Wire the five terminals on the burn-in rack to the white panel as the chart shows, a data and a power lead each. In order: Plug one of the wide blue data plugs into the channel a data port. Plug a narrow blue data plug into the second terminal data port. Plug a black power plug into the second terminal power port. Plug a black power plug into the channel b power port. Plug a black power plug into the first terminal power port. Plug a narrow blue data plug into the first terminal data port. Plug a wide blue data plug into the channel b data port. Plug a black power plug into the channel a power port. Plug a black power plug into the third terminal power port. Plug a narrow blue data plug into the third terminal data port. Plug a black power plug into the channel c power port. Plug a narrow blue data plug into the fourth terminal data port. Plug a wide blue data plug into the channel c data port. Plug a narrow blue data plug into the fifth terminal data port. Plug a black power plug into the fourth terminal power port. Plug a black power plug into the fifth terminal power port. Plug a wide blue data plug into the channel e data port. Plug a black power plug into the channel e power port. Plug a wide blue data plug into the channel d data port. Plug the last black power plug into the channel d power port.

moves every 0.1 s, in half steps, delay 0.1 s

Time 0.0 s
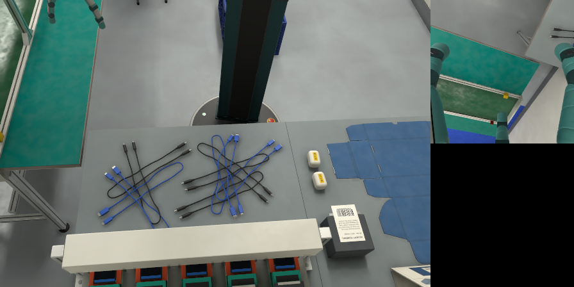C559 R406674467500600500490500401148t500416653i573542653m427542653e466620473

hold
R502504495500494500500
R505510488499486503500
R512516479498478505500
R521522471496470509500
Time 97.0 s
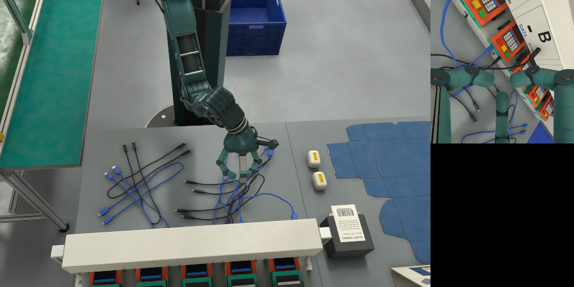C559 R525720356500576435413469463021t500481635i516509635m484509635e494719429

R490500515503536496500t500500502i501500502m499500502
R490506513505536497500t500501500i498499500m502499500
R492510513509536497500t500500501i501501502m499501502
R493510509509534497500i501501501m499501501
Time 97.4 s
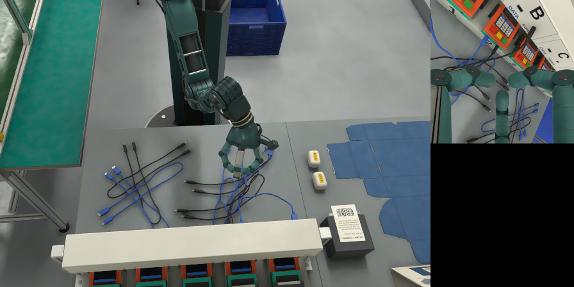C559 R523720359486578439405472487019t500481636i515509636m485509636e497720431

R491510505509534497500
R491512505509534497500
R493512505509536497500
R493512505509536497500
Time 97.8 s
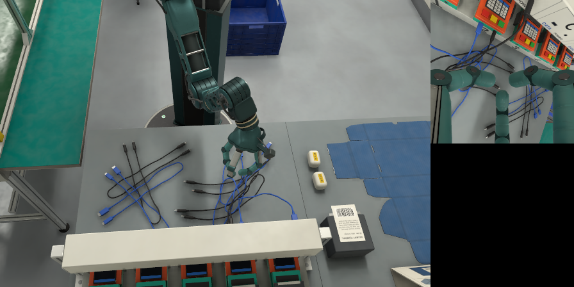C559 R521722360474582449404474507021t500481637i516509637m484509637e499719432

R493512503508534499500
R491512503508534499500
R491512503506536499500
R493512503506536499500
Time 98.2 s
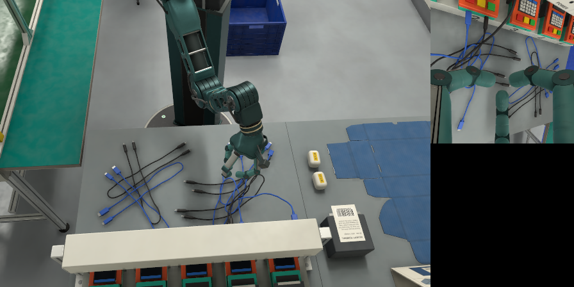C559 R519726362463586464409474533021t500481637i516509637m484509637e502717431

R493512503506536499500
R493512503504536501500
R491514503502536500500
R492514501502534500500
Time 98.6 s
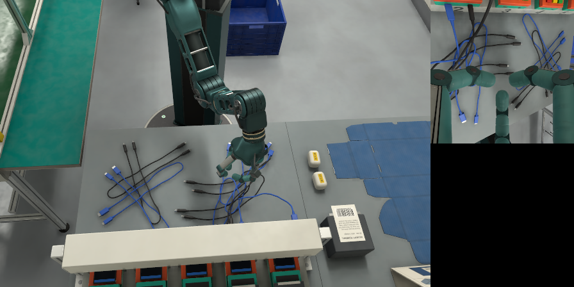C559 R517728363455587479422473556021t500481637i516509637m484509637e504715430

R492514501502534500500
R491514503502536502500
R491516503500536502500
R491516503498536502500
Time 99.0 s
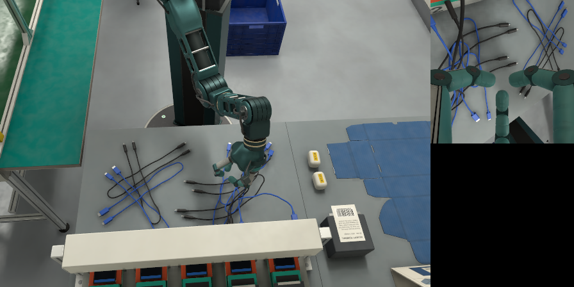C559 R515731363450587493439471574021t500481637i516509637m484509637e506713428

R489518504497536504500
R487520504495536503500
R485524506495534503500
R480534509495526503500
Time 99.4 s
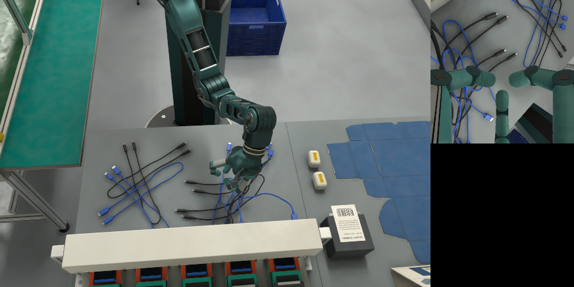C559 R513736365449586505462472588021t500481637i516509637m484509637e506712428

R474544512495516503500
R474544512498508502500
R476538511
R485522506
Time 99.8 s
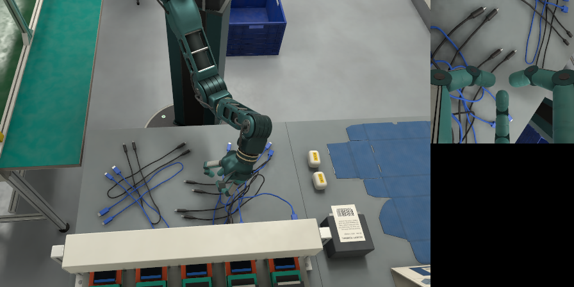C559 R508743367448585509472474592021t500481637i516509637m484509637e504716431

hold
hold
hold
R500504500
R500518500e500518500
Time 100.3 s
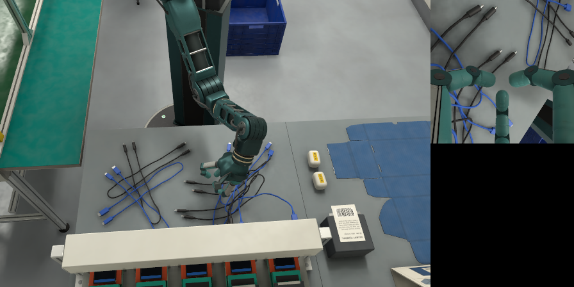C559 R506746368448585509472474592021t500481637i516509637m484509637e502718432

R500536502e500536500
R500548502e500546502
R500550500e500544502
R500546500e500542500
